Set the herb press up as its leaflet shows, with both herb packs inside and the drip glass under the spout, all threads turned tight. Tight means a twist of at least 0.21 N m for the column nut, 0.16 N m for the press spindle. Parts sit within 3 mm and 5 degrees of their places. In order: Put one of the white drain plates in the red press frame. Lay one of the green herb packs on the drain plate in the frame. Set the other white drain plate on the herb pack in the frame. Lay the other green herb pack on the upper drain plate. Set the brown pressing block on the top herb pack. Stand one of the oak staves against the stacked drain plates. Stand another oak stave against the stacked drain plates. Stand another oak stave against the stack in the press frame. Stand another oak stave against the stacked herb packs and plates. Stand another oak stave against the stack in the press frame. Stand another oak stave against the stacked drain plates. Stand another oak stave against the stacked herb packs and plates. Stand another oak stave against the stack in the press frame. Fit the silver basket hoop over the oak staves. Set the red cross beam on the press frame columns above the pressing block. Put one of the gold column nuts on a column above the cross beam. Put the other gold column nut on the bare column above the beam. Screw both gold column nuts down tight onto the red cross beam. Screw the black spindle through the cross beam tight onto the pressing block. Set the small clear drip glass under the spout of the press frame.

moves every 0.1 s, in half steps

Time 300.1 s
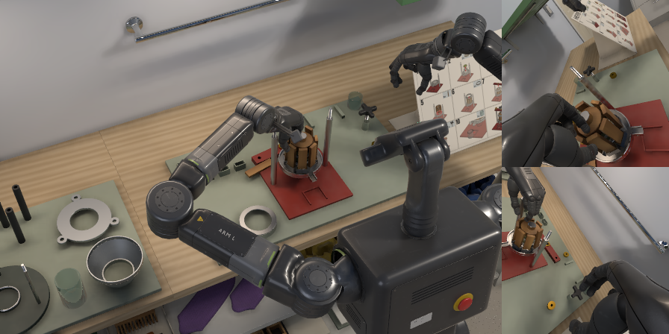C548 R596786577500600500419500558043t515518624i523576625m506576625r491540566l479539559e677782547 L523814556507599508437511423009t515470625i515436625m506456573r490460565l479460559e456776472

L499484497m500501501
L499484497
hold
hold
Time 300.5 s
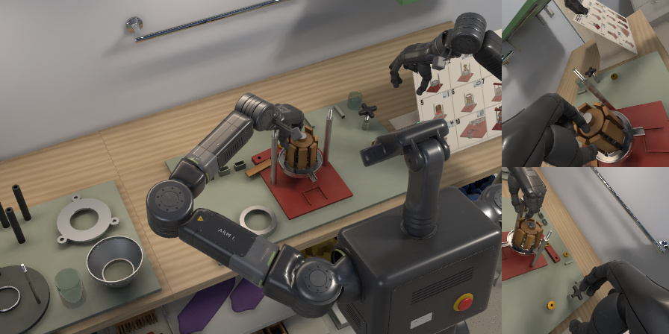C548 R596786577500600500419500558043t515518624i523576625m506576625r491540566l479539559e677782547 L523812556507599508437511423009t515470625i515437625m506457574r490459566l479461560e457776472

hold
L501470503499494497500t500505500i499495500
L502446514497484492500e512468508
L506436545497474488500i500496500
L509454577497466483500
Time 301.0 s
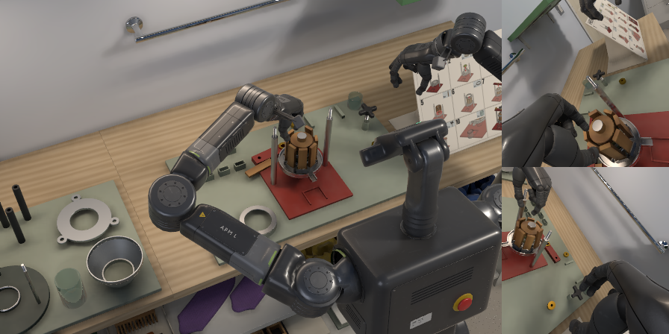C548 R596786577500600500419500558043t515518624i523576625m506576625r491540566l479539559e677782547 L523806558510599507443512419015t515474625i515433625m506457574r490459566l479461560e459771474

L507484604495458478500
L501514613494452475500
L480538583495452478500e522514534
L454548538497454479500e493516497
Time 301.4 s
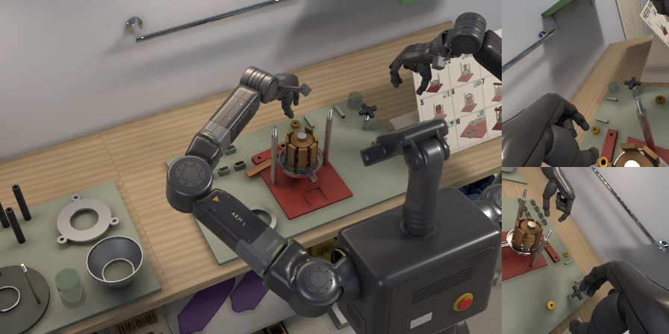C548 R596786578500600500419500558043t515518624i523576625m506576625r491540566l479539559e677782547 L524805579524597508474514405016t515475625i515432625m506457574r490459566l479461560e466771485

L422556482496450476500e458514448
L403566443494444471500
L402578427494440471500
L415594431494442471500
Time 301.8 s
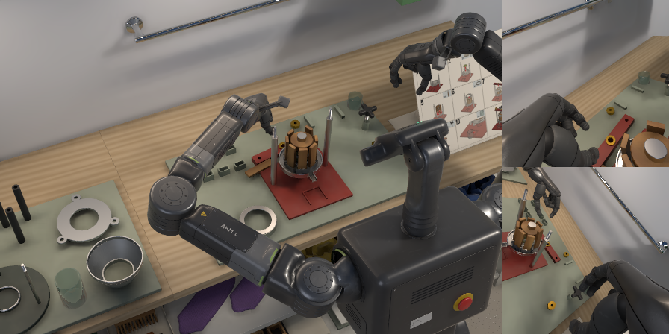C548 R595786577500600500418500558043t515518624i523576625m506576625r491540566l479539559e677782547 L508817573536592515512512401016t515475625i515432625m506457574r490459566l479461560e456775471

L438612448493448473500
L459618464493454477500
L480600480494468484500e491548487
L492570490498480490500e498534499
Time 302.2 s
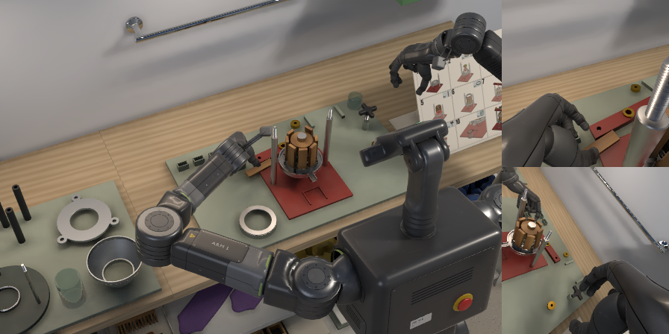C548 R595786577500600500419500558043t515518624i523576625m506576625r491540566l479539559e677782547 L499839565544586524542503409016t515475625i515432625m506457574r490459566l479461560e451786462

L497534497
hold
hold
hold
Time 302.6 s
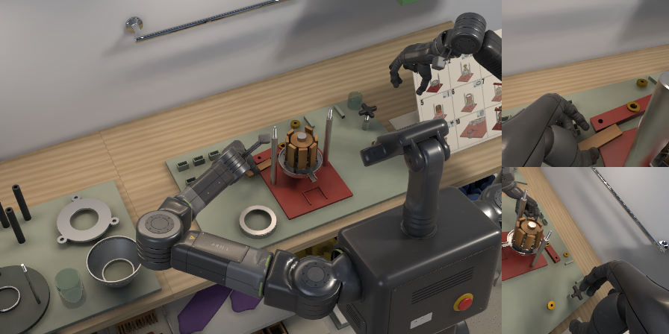C548 R596786577500600500419500558043t515518624i523576625m506576625r491540566l479539559e677782547 L499844565545586525545503411016t515475625i515432625m506457574r490459566l479461560e451789462

L503508499500498500500
L505520498
L505526498498498499500
L503520499
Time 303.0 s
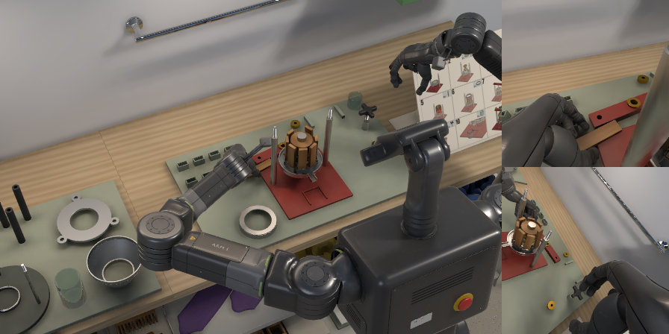C548 R596786577500600500419500558043t515518624i523576625m506576625r491540566l479539559e677782547 L499848565545586525547502412016t515475625i515432625m506457574r490459566l479461560e451791463

L499514497
L499508497
hold
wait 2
Lt501493500i500505500
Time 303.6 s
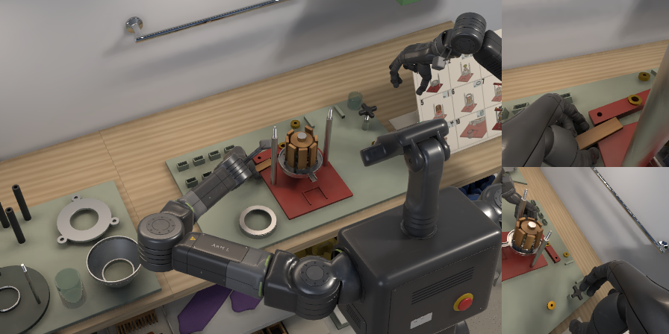C548 R596786577500600500419500558043t515518624i523576625m506576625r491540566l479539559e677782547 L499849565545586525547502412016t515475625i515432625m506457574r490459566l479461560e451792463

hold
Lt500493500i500505500
Lt500499500i500501500
Lt500495498i500505498m500500499r500500499l500500499
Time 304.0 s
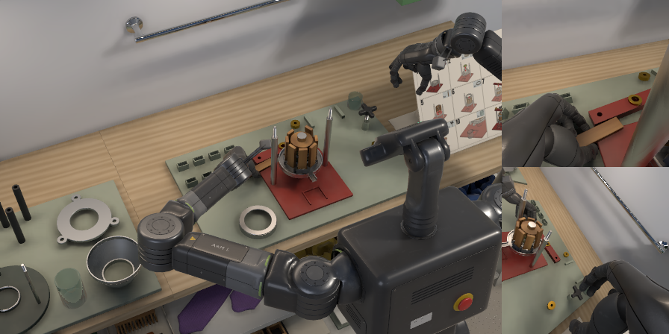C548 R596786577500600500419500558043t515518624i523576625m506576625r491540566l479539559e677782547 L499849565545586525547502412009t515470625i515435626m506457574r490459566l479461560e451792463

Lm500500497r500500497l501500497
Lt501493498i501507498
Li501506499m500500497r500500497l501500497
Lm500500497r500500497
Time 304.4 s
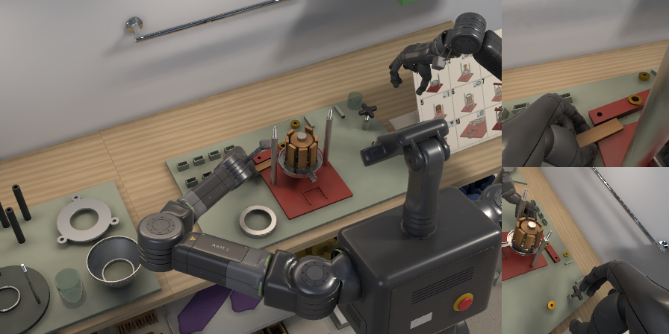C548 R596786577500600500419500558043t515518624i523576625m506576625r491540566l479539559e677782547 L499849565545586525547502412008t515469624i515436625m506457571r490460563l479461557e451792463

Lm500500497l500499498
hold
Lm500500498r499499499l500499499
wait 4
L501496498
L501494498
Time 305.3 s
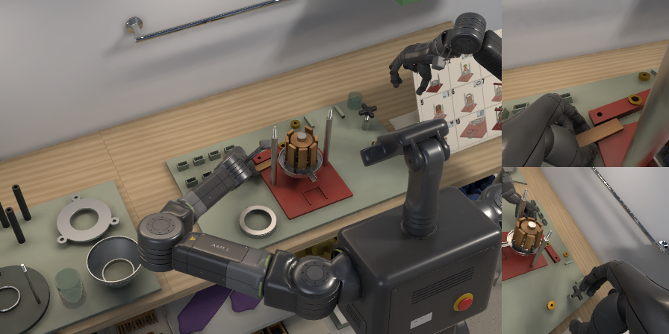C548 R596786577500600500419500558043t515518624i523576625m506576625r491540566l479539559e677782547 L499849565545586525547502412008t515469624i515436625m506456567r490459560l479460555e451792463

L501490498
L499488497
L499482497
L501478498
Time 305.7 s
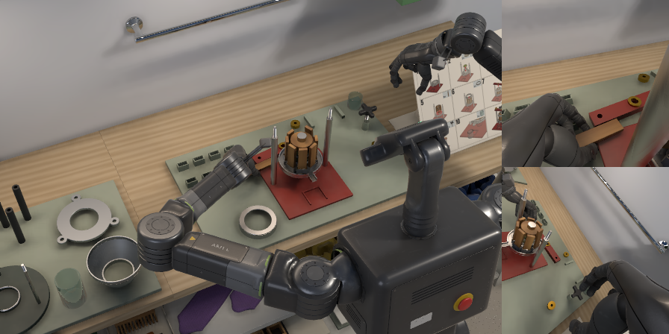C548 R596786577500600500419500558043t515518624i523576625m506576625r491540566l479539559e677782547 L499848565545586525547502412008t515469624i515436625m506456567r490459560l479460555e451791463

L501466498
L501454498503500497500
L497432497508500486500e493476477
L496412494512502475500e491476467
